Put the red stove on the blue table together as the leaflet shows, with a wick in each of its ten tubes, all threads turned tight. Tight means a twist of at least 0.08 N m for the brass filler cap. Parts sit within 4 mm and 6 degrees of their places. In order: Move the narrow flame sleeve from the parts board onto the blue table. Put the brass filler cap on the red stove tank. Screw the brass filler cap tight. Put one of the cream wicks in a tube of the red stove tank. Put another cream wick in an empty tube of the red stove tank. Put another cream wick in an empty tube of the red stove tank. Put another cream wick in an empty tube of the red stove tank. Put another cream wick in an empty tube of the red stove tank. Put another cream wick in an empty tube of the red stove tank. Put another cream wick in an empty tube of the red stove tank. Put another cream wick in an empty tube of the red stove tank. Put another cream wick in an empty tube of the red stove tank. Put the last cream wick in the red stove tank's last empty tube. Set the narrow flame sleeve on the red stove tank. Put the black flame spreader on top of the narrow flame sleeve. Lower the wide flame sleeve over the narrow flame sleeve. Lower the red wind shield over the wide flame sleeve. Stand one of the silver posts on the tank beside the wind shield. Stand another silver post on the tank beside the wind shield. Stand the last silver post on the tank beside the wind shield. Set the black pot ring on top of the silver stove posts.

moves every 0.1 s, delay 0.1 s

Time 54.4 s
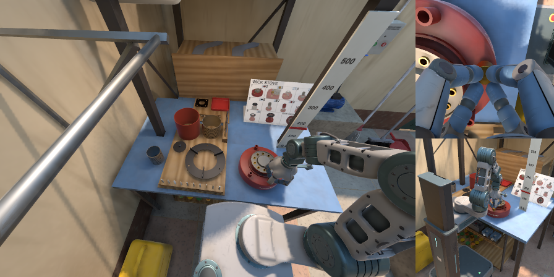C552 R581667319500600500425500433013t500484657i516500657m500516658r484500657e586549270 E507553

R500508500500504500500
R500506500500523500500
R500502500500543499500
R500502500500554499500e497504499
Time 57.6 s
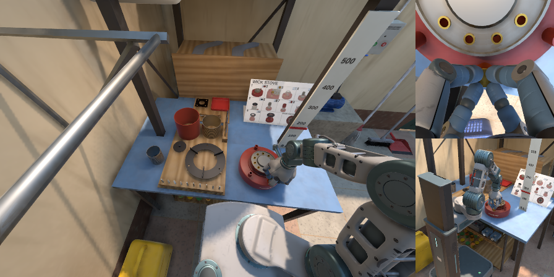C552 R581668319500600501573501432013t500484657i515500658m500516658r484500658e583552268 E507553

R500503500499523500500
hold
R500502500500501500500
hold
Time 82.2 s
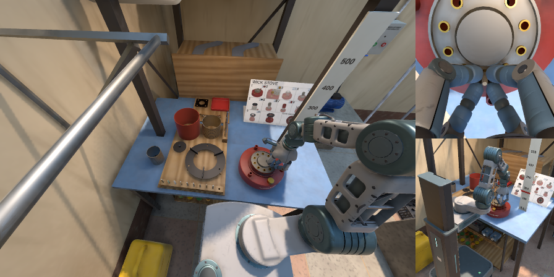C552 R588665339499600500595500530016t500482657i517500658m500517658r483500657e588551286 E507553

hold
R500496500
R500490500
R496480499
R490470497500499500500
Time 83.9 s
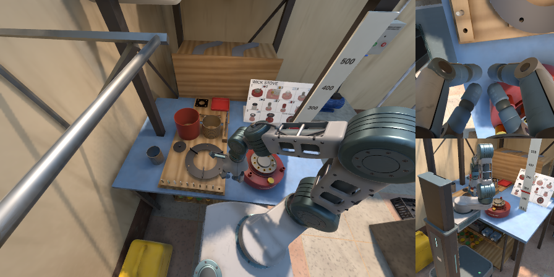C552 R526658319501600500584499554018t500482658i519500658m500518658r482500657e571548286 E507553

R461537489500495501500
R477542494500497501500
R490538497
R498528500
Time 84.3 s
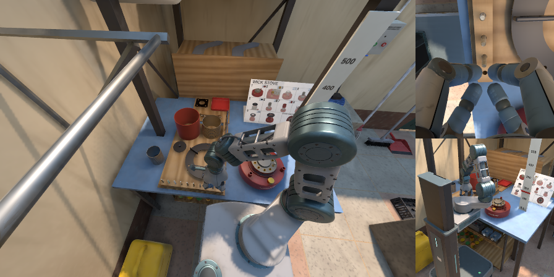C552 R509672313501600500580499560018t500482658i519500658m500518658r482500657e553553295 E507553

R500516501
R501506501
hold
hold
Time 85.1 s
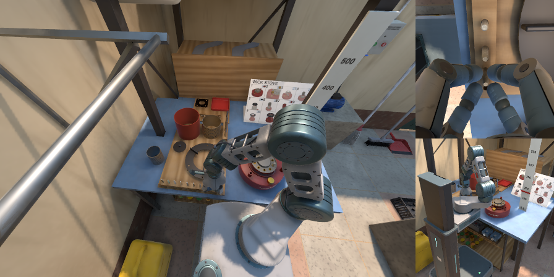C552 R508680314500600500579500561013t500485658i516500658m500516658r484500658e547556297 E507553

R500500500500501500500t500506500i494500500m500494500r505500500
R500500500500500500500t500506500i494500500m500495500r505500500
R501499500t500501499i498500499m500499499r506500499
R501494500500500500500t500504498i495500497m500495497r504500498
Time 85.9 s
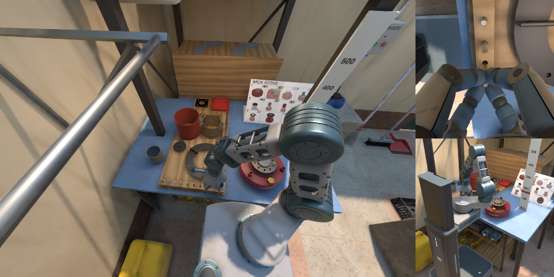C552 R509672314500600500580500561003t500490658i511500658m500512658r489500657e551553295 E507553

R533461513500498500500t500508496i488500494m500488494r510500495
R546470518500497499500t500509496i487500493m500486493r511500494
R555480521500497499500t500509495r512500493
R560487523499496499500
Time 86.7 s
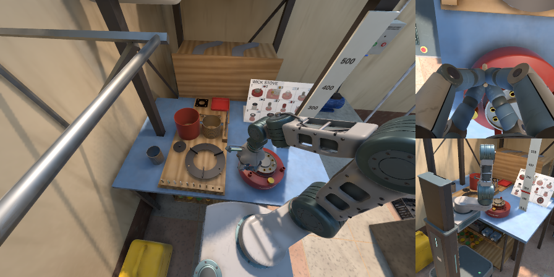C552 R549653330499600500574501568003t500490658i511500658m500512658r489500657e580547281 E507553

R560491524500496499500
R560492524500496499500
R559494523500497499500
R552501520501497499500
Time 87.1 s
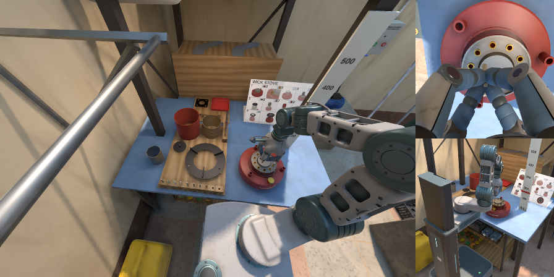C552 R574650340499600499570501571003t500491658i511500658m500512658r489500657e584547279 E507553

R541508516501497499500
R524513510
R511513505
R503508502
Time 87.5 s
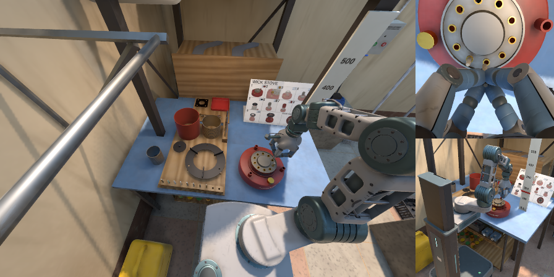C552 R589653346500600500568501574003t500491658i511500658m500512658r489500657e587548285 E507553

hold
hold
R499500500
Ri486501492m500486492r511501494
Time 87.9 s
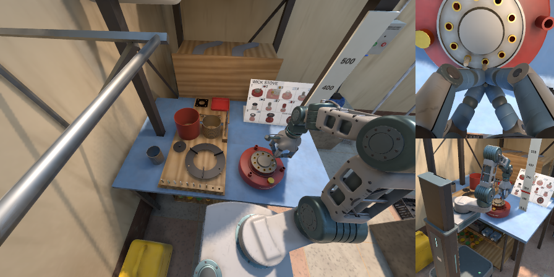C552 R590654346500600500568500574003t500491658i511500658m500512658r489500657e587549287 E507553

hold
hold
R500503500
R500506500
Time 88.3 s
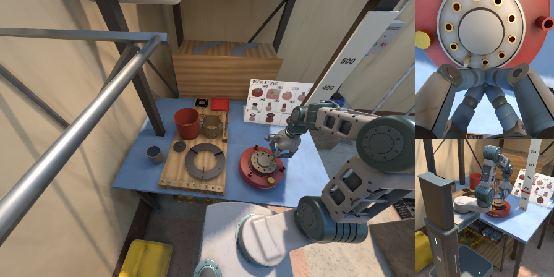C552 R589655346500600500568500574003t500490658i511500658m500512658r489500657e587549287 E507553

R500509500
R499510500e502505504
R500514500
R500518499
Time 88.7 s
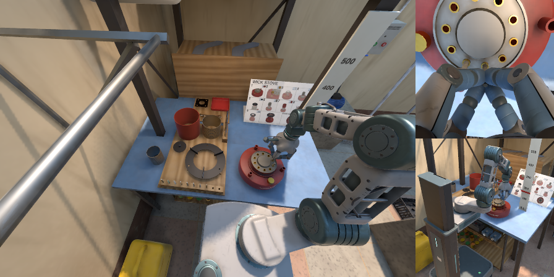C552 R589659346500600500568500573003t500490658i511500658m500512658r489500657e587550288 E507553

R500518500
R500514500t500506497i490501495m500489495r509501496
R500507499t500502499i497500498m500496498r503500498
Rt500499500i501500500m500501500r499500500
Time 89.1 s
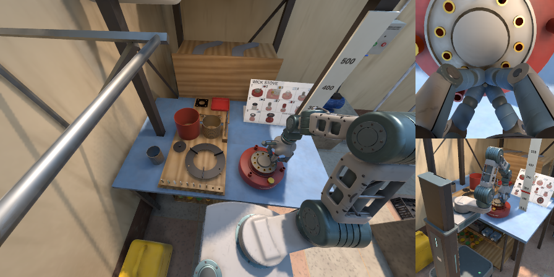C552 R589665346500600500568500573003t500490658i511500658m500512658r489500657e588552292 E507553

R500500500t500497500i503500500m500503500r497500500
Rt500495500i505500500m500505500r495500500
Rt500491499i508500499m500508499r492500499
Rt500494500i505500500m500504500r495500500
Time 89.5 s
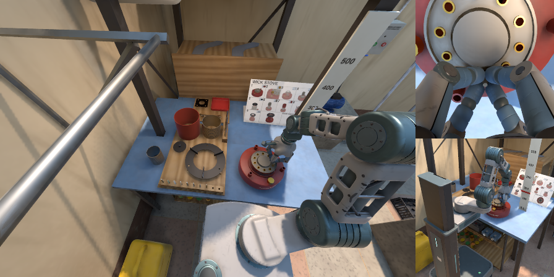C552 R589665346500600500568500574011t500486658i515500658m500516658r485500657e588552292 E507553

Rt500497500i503500500m500502500r498500500
hold
Rm500499500
hold
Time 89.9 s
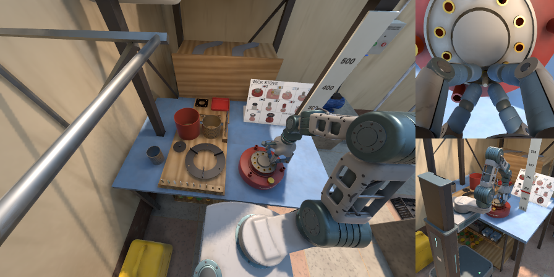C552 R589665346500600500568500573019t500481658i519500658m500519658r481500657e588552292 E507553

hold
R500494500
R499485500
R495474498
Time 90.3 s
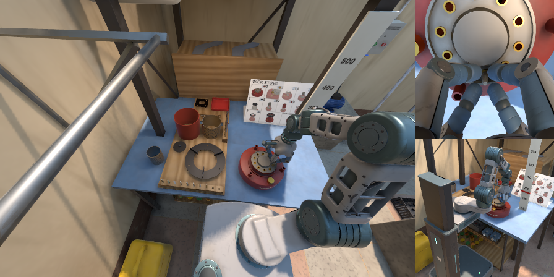C552 R589663346500600500568500574018t500481658i519500658m500518658r482500657e588552292 E507553

R488467495
R474470491
R459479486499501500500
R446492483499502500500
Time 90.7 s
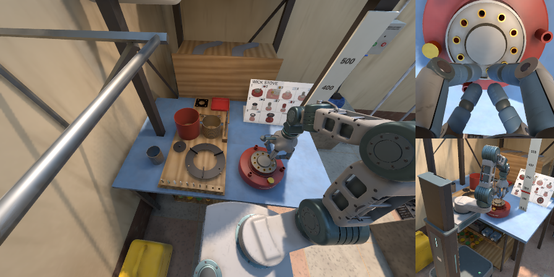C552 R582651343500600501568499573018t500481658i519500658m500518658r482500657e586548283 E507553

R440502480
R438508478500502501500
R437510478
R437510479499502501500
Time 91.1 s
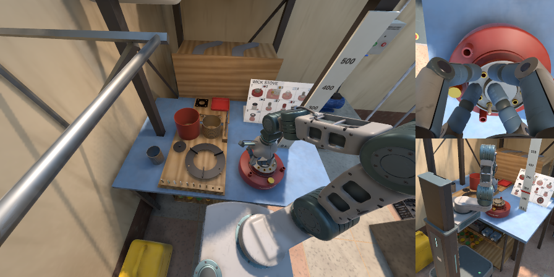C552 R557652335501600501570499571018t500481658i519500658m500518658r482500657e582547280 E507553

R437509479
R437509479499501501500
R437509478500502501500e472504517
R438511479e466506516
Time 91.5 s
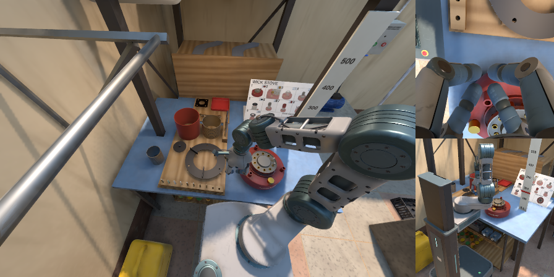C552 R530656325501600500572500570018t500481658i519500658m500518658r482500657e575547287 E507553

R440514479500502501500
R445522482
R453532485
R470539490500501501500
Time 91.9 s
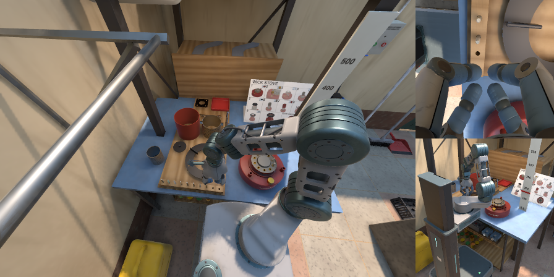C552 R506664317501600500573499568018t500481658i519500658m500518658r482500657e558550294 E507553

R485541495
R495533499
R500521500
R501510501
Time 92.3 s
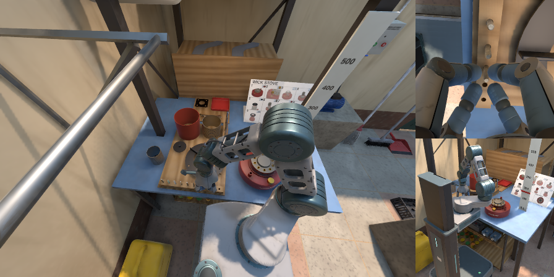C552 R500679314501600500574500567018t500481658i519500658m500518658r482500657e542557299 E507553

hold
hold
hold
hold
R500500500500498500500t500505500i495500500m500494500r504500500
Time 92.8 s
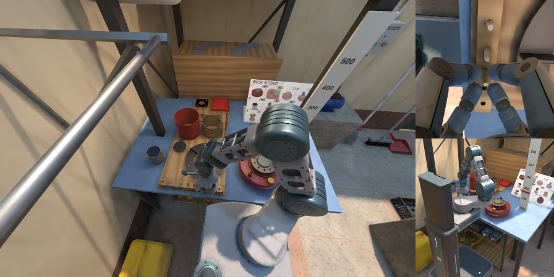C552 R500680314500600500574500567018t500481658i519500658m500518658r482500657e541558299 E507553

hold
Rt500506500i494500500m500494500r504500500
R500500500500501500500t500506500i494500500m500494500r505500501
Rt500506500i494500500m500494500r505500501
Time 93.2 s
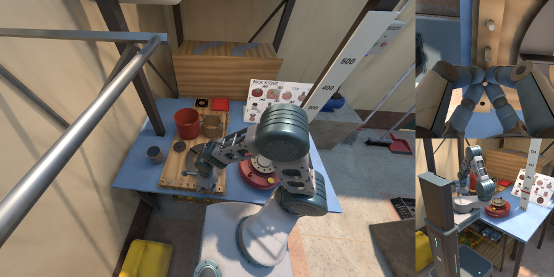C552 R500681314500600500573500569007t500487658i514500658m500513658r486500657e541558299 E507553

R500499500500499500500t500501499i499500499m500499499r505500500
R501494500500499500500t500500499r507500499
R501487500500501500500t500506497i493500497m500492496r505500497
R503475500t500509497i488500495m500487495r509500495
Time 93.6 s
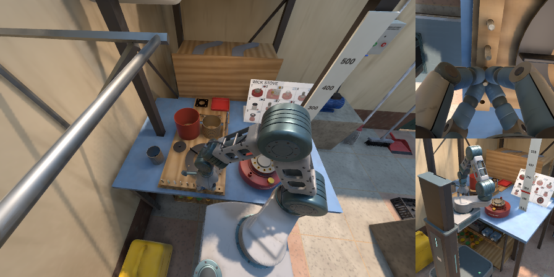C552 R500679314500600500573500569006t500488658i513500658m500513658r489500659e542557299 E507553

R506465502500500500500t500509496i487500494m500487494
R519460504500496500500r510500494
R533462507500493500500t500509495i487500493m500486492r511500493
R547471510500490500500t500510495i486500492m500485492r512500493
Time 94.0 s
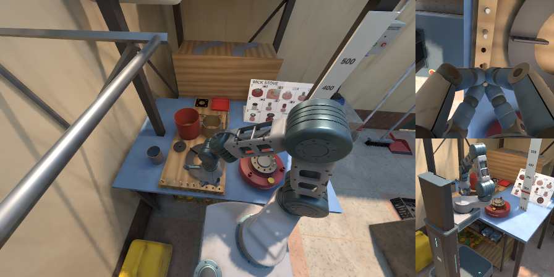C552 R506664316499600500571500571003t500489658i512500658m500511659r490500658e553551295 E507553

R557480512499488499500i485500492
R561487513499487499500
R562490513500487499500m501485492
R562491512500487499500m501485492
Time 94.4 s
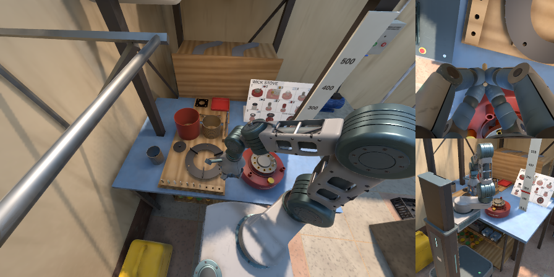C552 R529656321499600500558501582003t500490658i511500658m500511658r490500658e572547287 E507553

R562491512500487499500
R562491513500487499500
R562491513500487499500
R562492513500487499500
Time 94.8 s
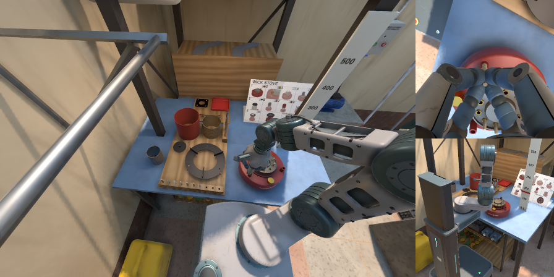C552 R555652327499600500541501591003t500490658i511500658m500511658r490500658e584546276 E507553

R561494513500488499500
R553501512500489499500
R542508509500491499500
R525511506
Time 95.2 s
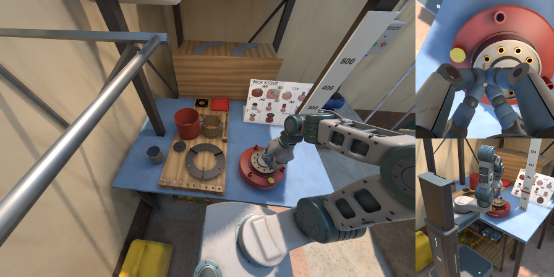C552 R578651332499600499525501597003t500490658i511500658m500511658r490500658e586546272 E507553

R512511503501498499500
R503508501m501485492
Rm501485492
R500500500500500499500m501485492
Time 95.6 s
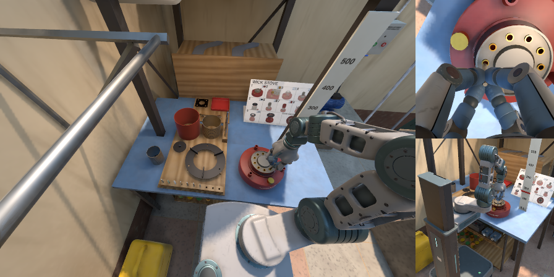C552 R583655333499600500522500598003t500490658i511500658m500511658r490500658e586547275 E507553

Rm501485492
Rm501485492
R500502500m502485492
R501504501m502485492
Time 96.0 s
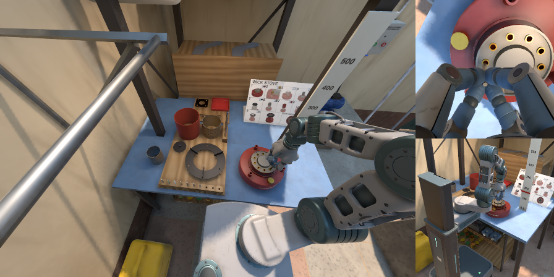C552 R583655333500600500522500598003t500490658i511500658m500511658r490500658e586547275 E507553

R501507501m502485492
R501509501m502485492
R500512500m502485492
R500517500m502485492
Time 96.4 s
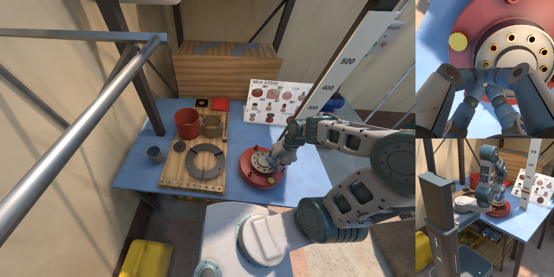C552 R583658333500600500522500598003t500490658i511500658m500511658r490500658e586547277 E507553

R500519500m502485492
R500517500m502484492e501505511
R499511499t500505498i493500497m501492496r506500497
R500504499t500501500i499500500m500500499r499500500
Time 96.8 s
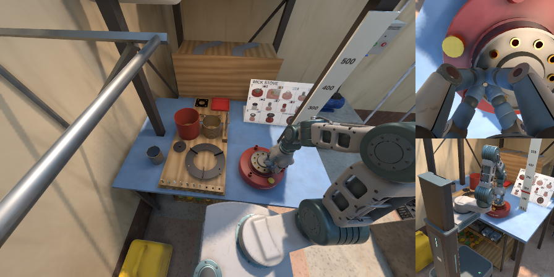C552 R583665333500600500522500598003t500490658i511500658m500511659r490500658e586548283 E507553

Rt500498500i502500500m500502500r498500500
Rt500496500i504500500m500504500r496500500
Rt500491499i508500499m500508499r492500499
R500500500
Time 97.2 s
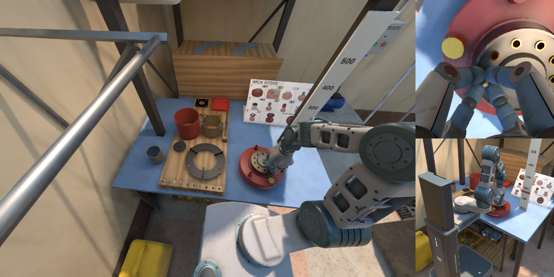C552 R583666333500600500522500598009t500486658i514500658m500514659r486500658e586548283 E507553

Rt500496499i504500499m500504499r496500500
Ri501500500
Rt500501500i499500500m500499500
hold
R500496500
